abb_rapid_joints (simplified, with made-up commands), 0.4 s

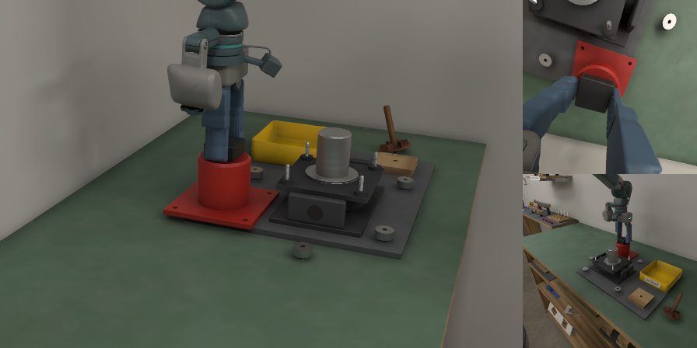R joints -19 57 63 0 60 2, 703 230 105, 0 0 -100, -29 96 0, 51. Torso joints 256. Camera 40 1086 488, 53 -77 -36, -82 -58 4
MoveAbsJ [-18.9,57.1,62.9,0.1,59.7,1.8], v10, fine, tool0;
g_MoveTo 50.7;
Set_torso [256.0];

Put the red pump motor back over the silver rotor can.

MoveAbsJ [-18.9,57.1,62.5,0.0,60.2,1.9], v10, fine, tool0;
g_MoveTo 37.7;
